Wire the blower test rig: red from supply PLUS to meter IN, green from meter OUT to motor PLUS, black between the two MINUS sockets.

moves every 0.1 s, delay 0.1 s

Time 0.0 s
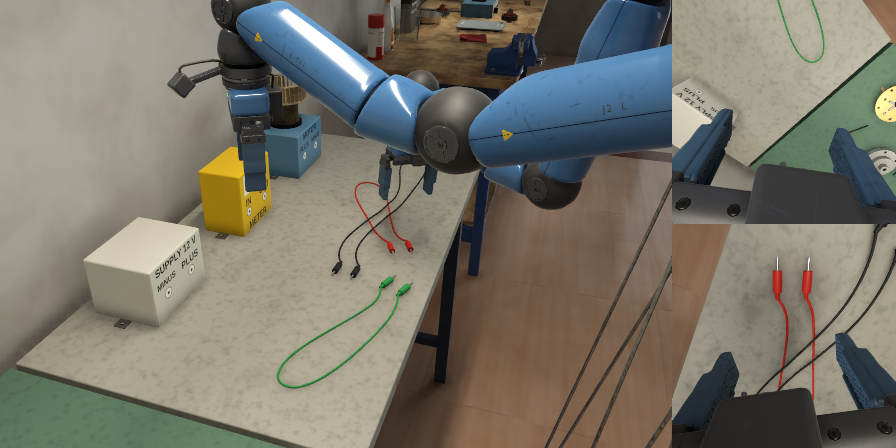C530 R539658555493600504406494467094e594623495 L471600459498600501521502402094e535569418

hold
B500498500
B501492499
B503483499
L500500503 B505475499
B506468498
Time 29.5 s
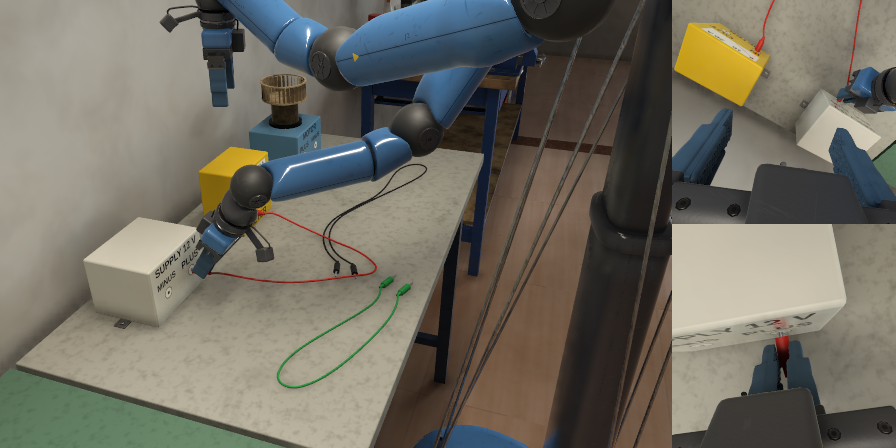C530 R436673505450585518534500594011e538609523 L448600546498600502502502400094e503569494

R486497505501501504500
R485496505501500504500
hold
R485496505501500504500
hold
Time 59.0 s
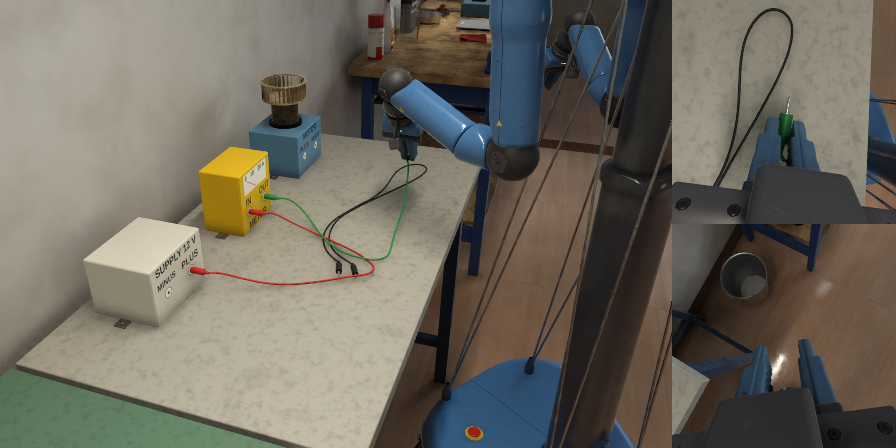C530 R650645695484587547595500532028e665625593 L546660611520589541590500457012e585624527

L483495511500481500500
L483496510500482500500
L483497509500482500500
L482497510500481501500
L483498510500481501500
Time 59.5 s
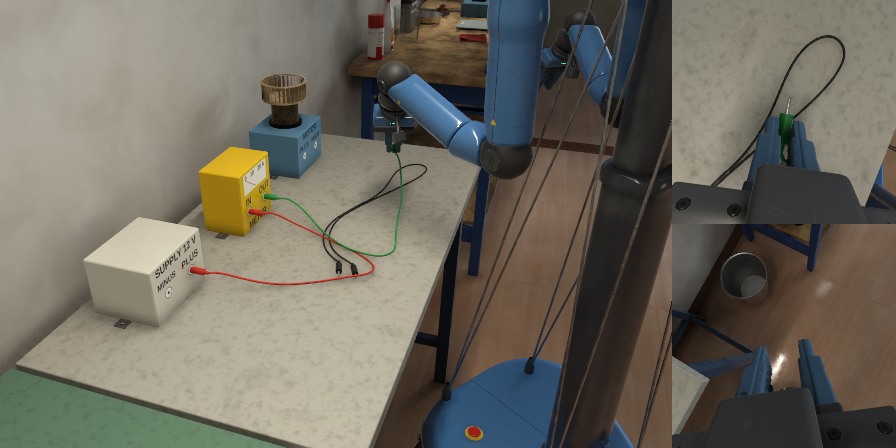C530 R650645695484587547595500532028e665625593 L537658617505589546600499491012e582625530

L483499509500482500500
L483499509500482500500
L483501509500481500500
L483502509501481500500
L483502509501482500500
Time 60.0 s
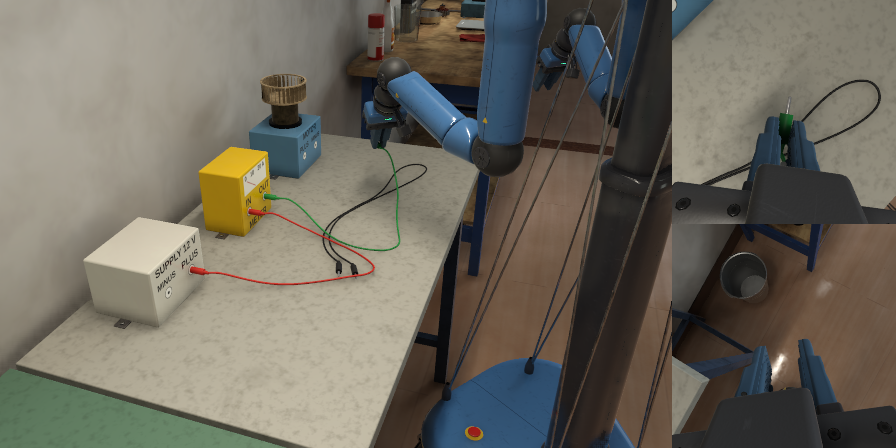C530 R650645695484587547595500532028e665625593 L527657623488589544596500528012e579625534

L483504508500482501500
L483506508500481501500
L483507509500481500500
L484508509500482500500
L484508508500482500500
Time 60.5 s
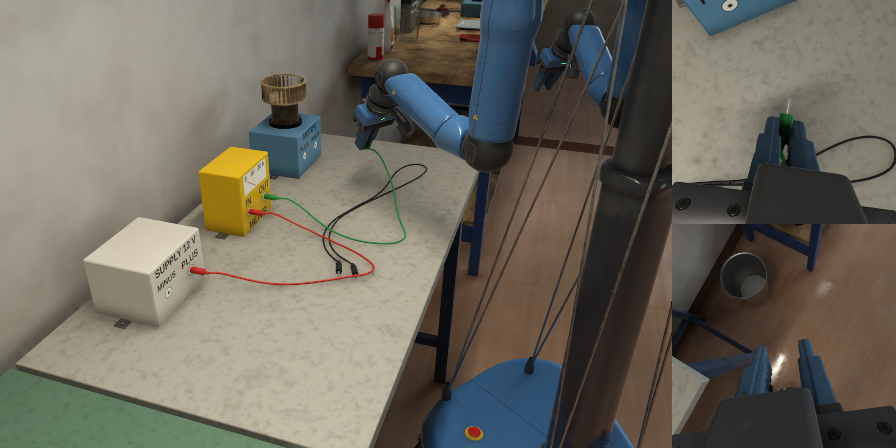C530 R650645695484587547595500532028e665625593 L518660628472589537580500560012e575625540

L483508507500482500500
L484509507500481500500
L484509508500481500500
L483509508500482500500
L478511509500483500500
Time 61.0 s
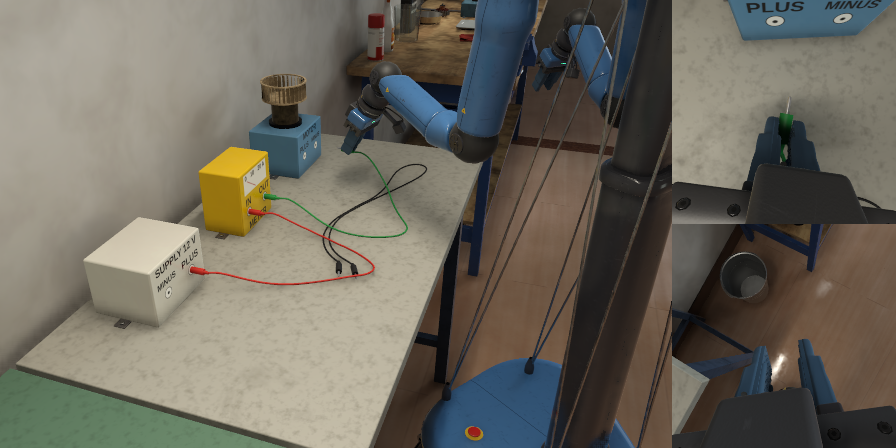C530 R650645695484587547595500532028e665625593 L508665632461589525554500584012e570624549

L474513511500484501500
L474513510500490501500
L478510508500497500500
L487505504
hold
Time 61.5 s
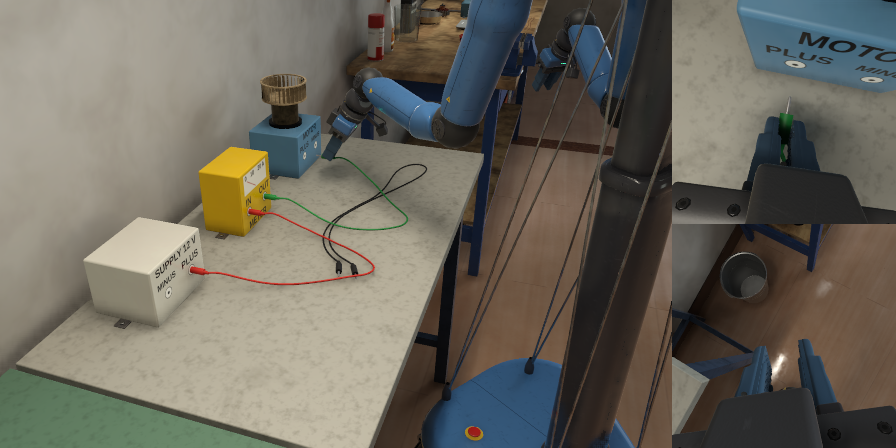C530 R650645695484587547595500532028e665625593 L495672638456589515534500594012e563620560

hold
hold
hold
hold
L492502503
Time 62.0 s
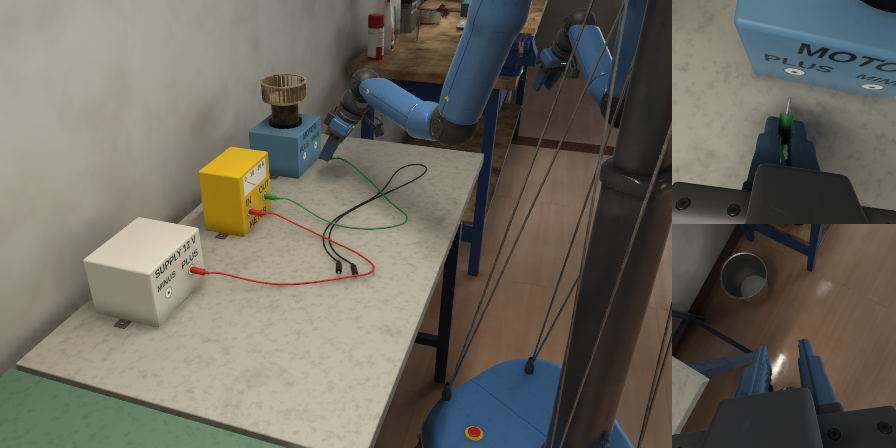C530 R650645695484587547595500532028e665625593 L495672638456588516534500594012e562620561

L485503506
L485501506
L489500505
L490499504
L489499503
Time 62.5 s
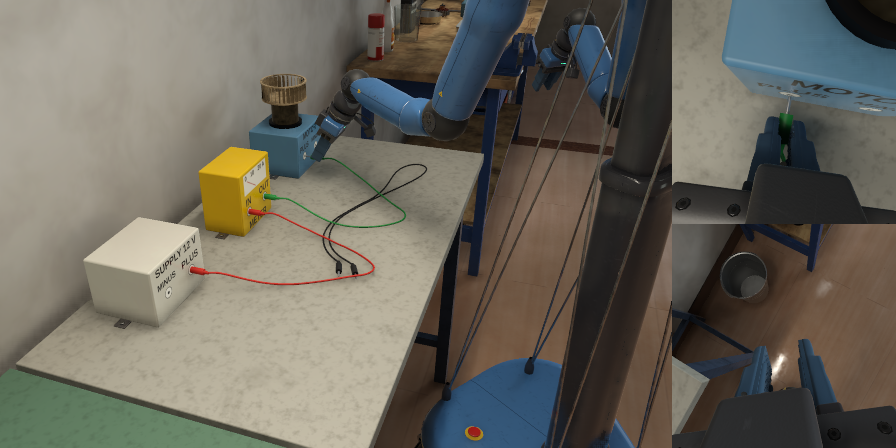C530 R650645695484587547595500532028e665625593 L489673641456589516534500594012e558618565

L488498504501500501500
L486497505501500503500
L485497506502500504500
L484497506502500505500
L486497505
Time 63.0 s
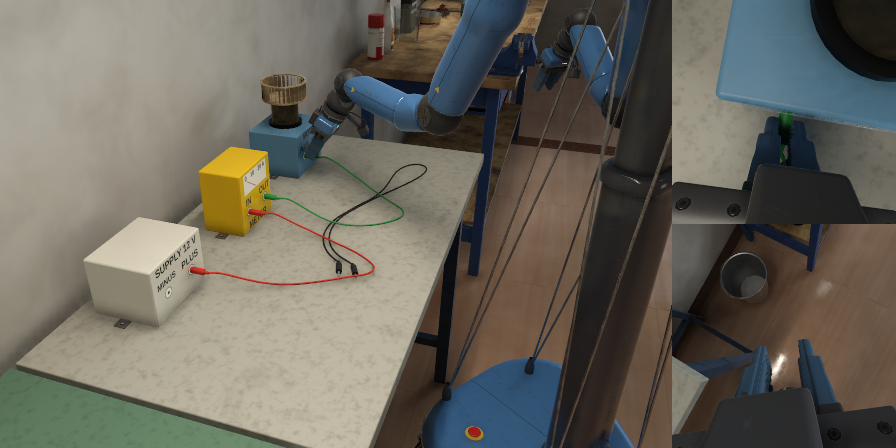C530 R651645694484587547595500532028e665625593 L485673642456588516534500594012e556617567

hold
L487497505
hold
L488497505
L491498503502500502500
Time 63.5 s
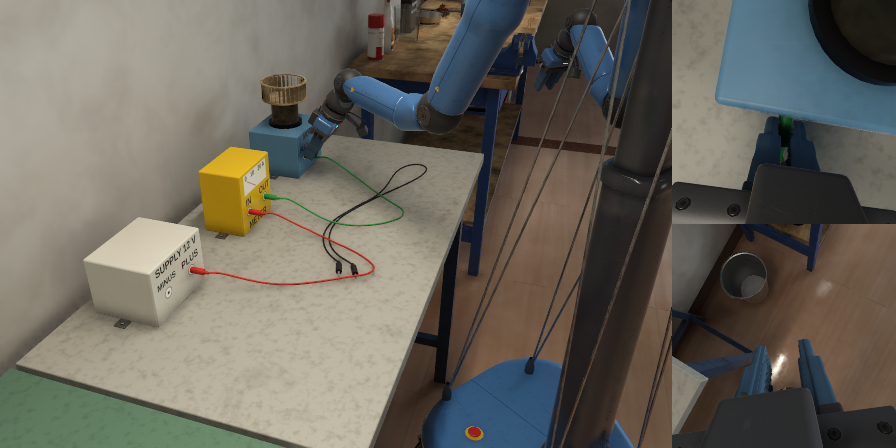C530 R651645694484587547595500532028e665625593 L484673642455588516535501594012e555616568

L495499502501500501500
L498500501500499500500
L501500500500499499500
L502500499
hold
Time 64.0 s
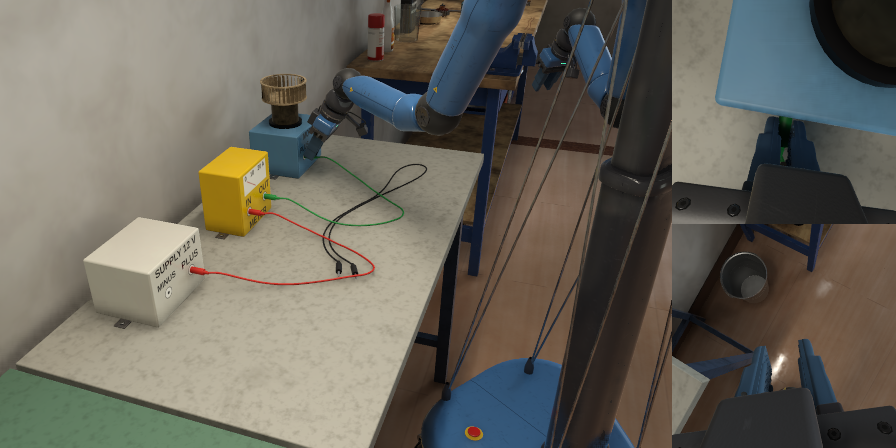C530 R650645695484587547595500532028e665625593 L484673642456589516534500594012e555617567

hold
L501500499500500500516
hold
hold
hold
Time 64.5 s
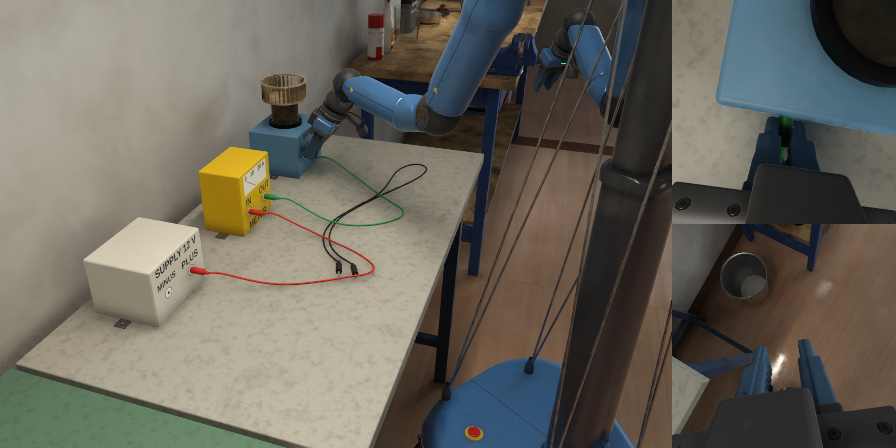C530 R650645695484587547595500532028e665625593 L484673642456588516534500594012e556617567

hold
L501500500
L502499500
L507492498
L513483493
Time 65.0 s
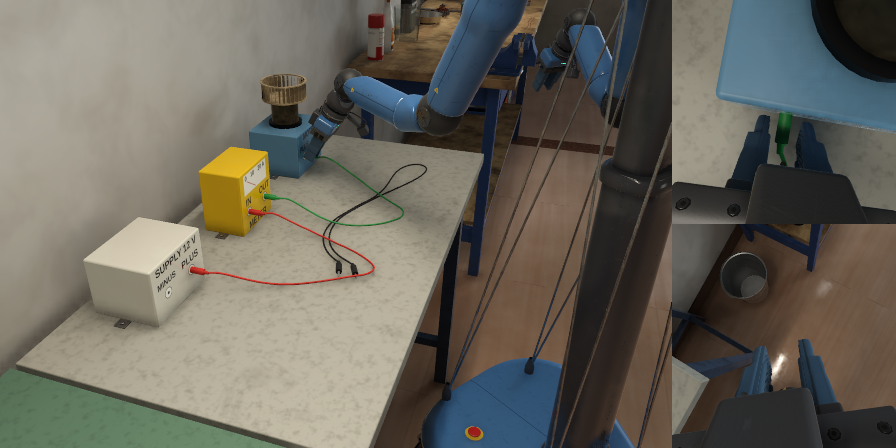C530 R650645695484587547595500532028e665625593 L485673642456588516534500594028e556617567

L519476484500496500500
L522474474500491500500
L515482466500486501500
L506493463500483501500
L501499462500481501500
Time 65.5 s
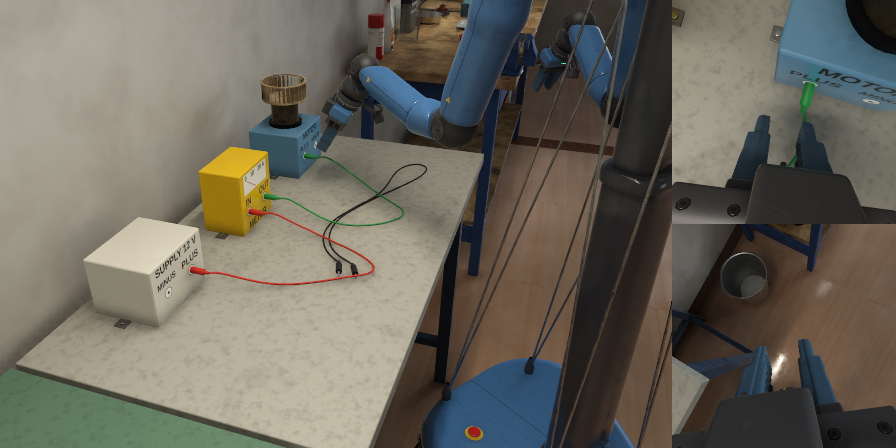C530 R650645695484587547595500532028e665625593 L494662631454588511522500598028e563621558

L501500462500481501500
L501499462499482501500
L502499462499482500500
L503500462500481501500
L502500462500481501500
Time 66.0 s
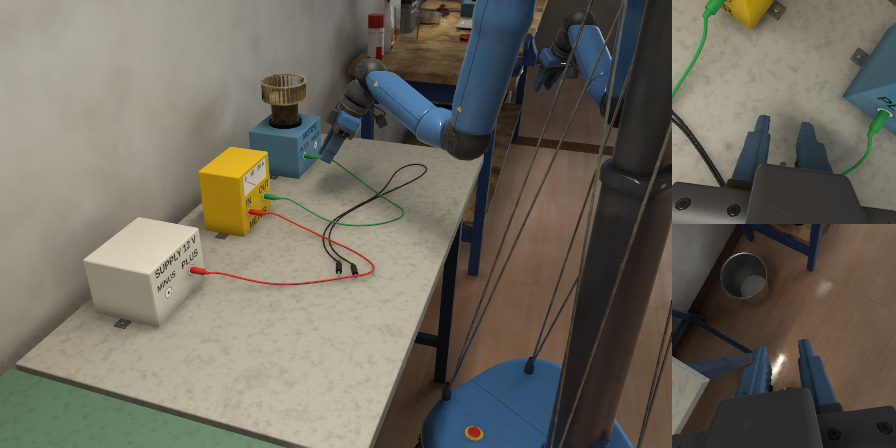C530 R650645695484587547595500532028e665625593 L495662610452588494487500599028e568624549

L502500462499482501500
L503501463499482501500
L503502463499482501500
L503502462499482500500
L503502463499482501500
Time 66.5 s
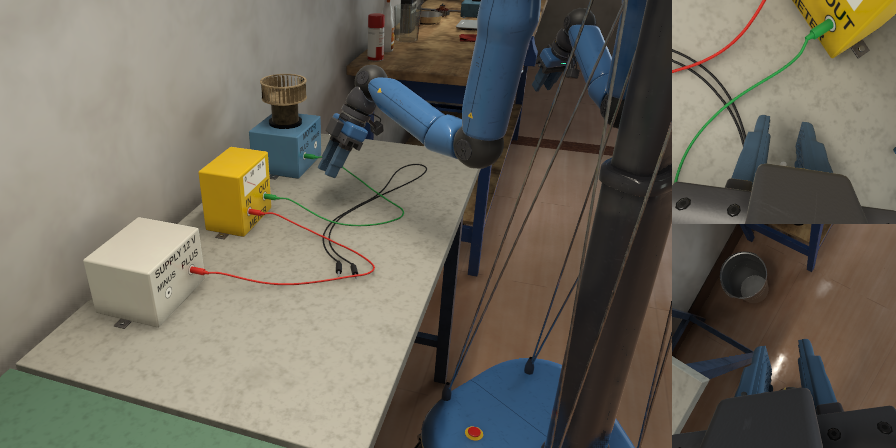C530 R650645695484587547595500532028e665625593 L496662589456587477453500588028e572625542

L503502463499482501500
L503502463499482501500
L504503462499481500500
L504503463499481500500
L504503464499482501500
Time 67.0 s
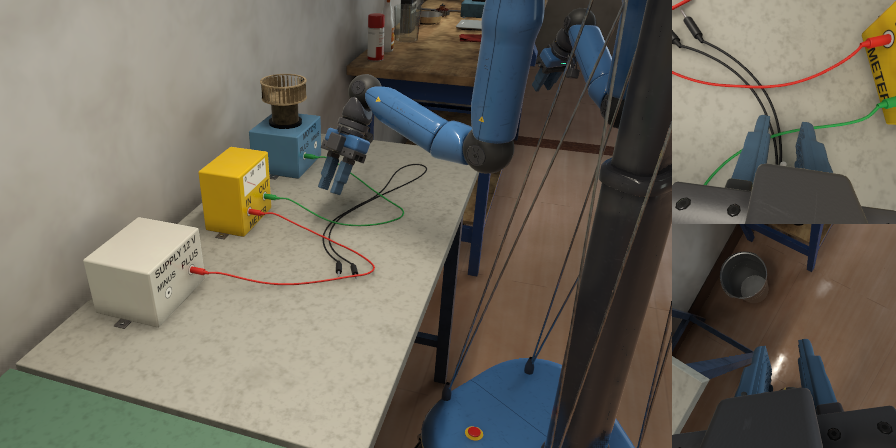C530 R650645695484587547595500532028e665625593 L497664568466586462425500567028e576625537

L504503463499482501500
L504503463499482500500
L504504464498482500500
L505504464498482500500
L505504464499482500500
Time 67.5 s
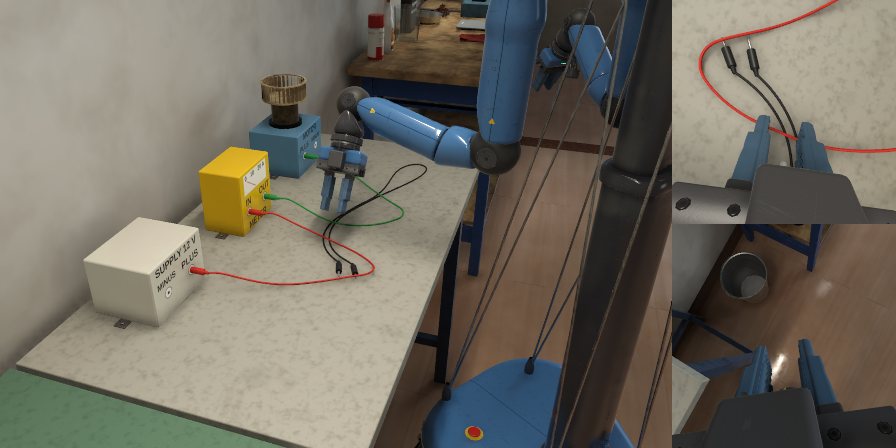C530 R650645695484587547595500532028e665625593 L499666547481585451407500537028e579625535

L504504466499483501500
L503503472499486501500
L503502480499490500500
L502500490
L500500498499499500500
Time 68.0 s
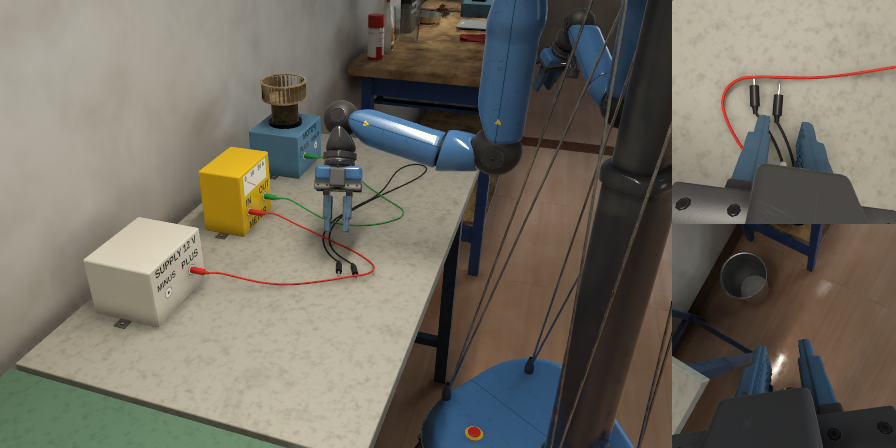C530 R650645695484587547595500532028e665625593 L501668531495584446400500509028e579625535

hold
hold
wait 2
L500499500
L500499499
hold
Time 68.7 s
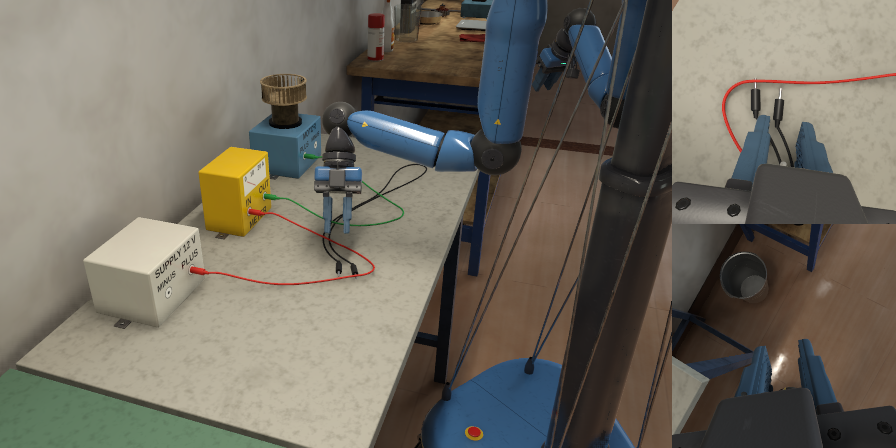C530 R650645695484587547595500532028e665625593 L501668530496584446400500508028e579625536

hold
hold
L500508496500498500492
L501518491500497500500
L502527487500496500500
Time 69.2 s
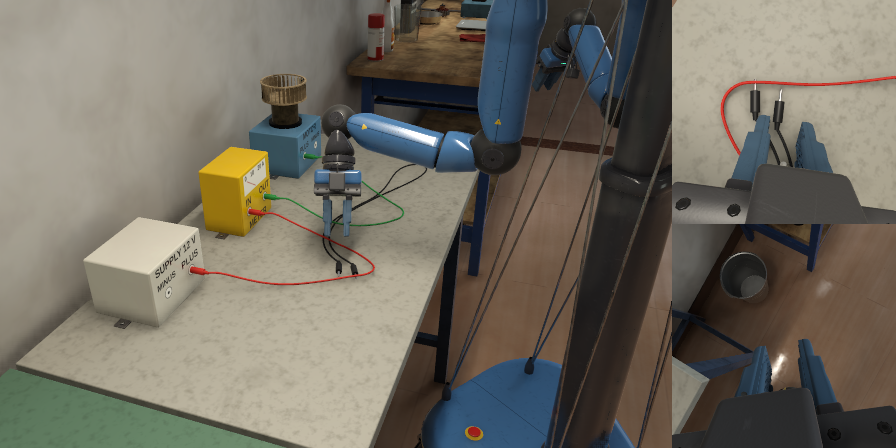C530 R650645695484587547595500532028e665625593 L501670529497584446400500506028e579625536

L503531486500496500500
L502527490
L501519496
L500509499
hold
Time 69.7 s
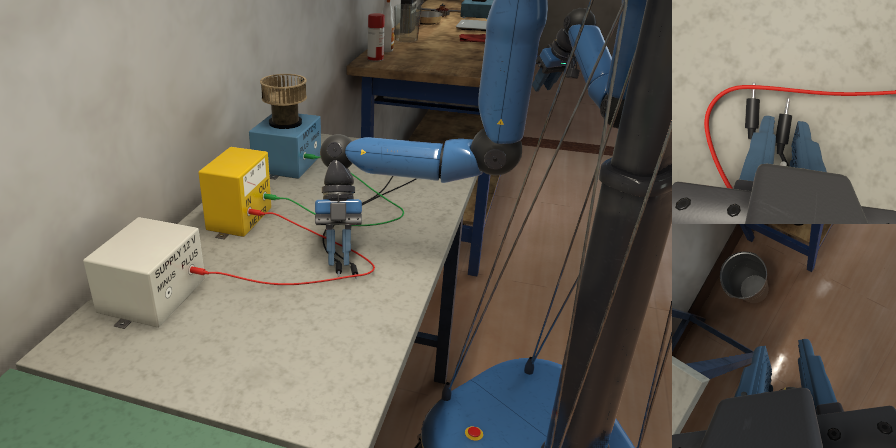C530 R650645695484587547595500532028e665625593 L502684524499584445400500502020e579625536

hold
L500500500501499500480
L500500500
L500500500500500500500
hold
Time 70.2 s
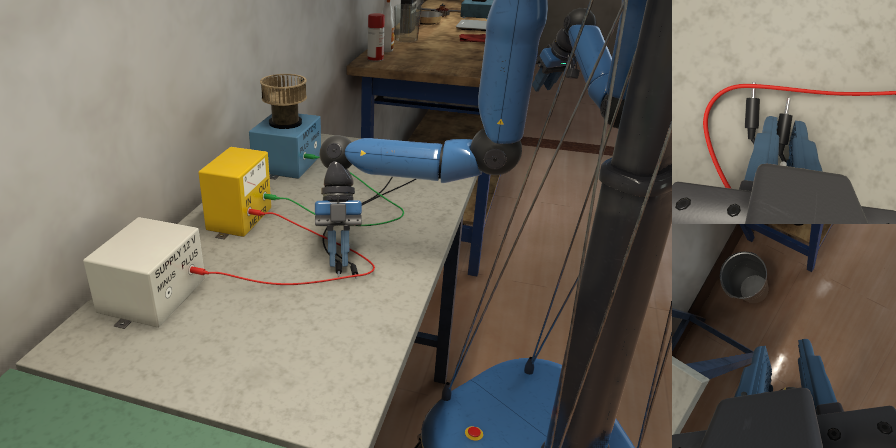C530 R650645695484587547595500532028e665625593 L502684524500584446400500501012e579625536

L500499501
L500495504
L500489507
L500480506
L500474503
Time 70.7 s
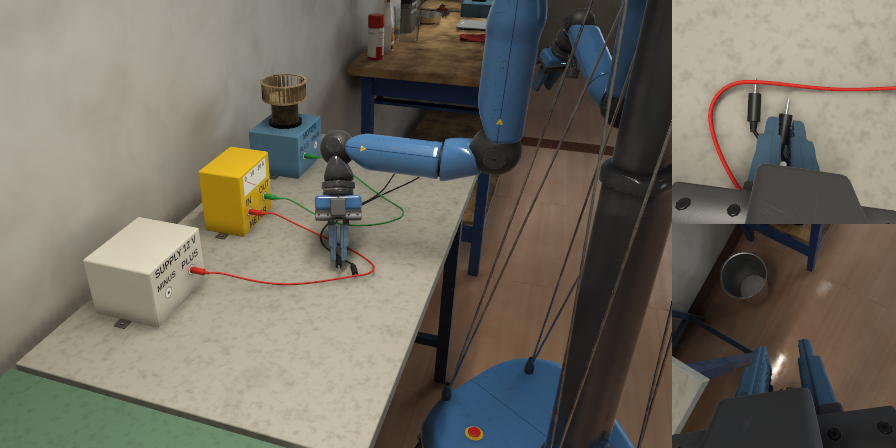C530 R650645695484587547595500532028e665625593 L502680526499584446400500501011e579625536

L500477501
L500483500
L500491500
hold
hold
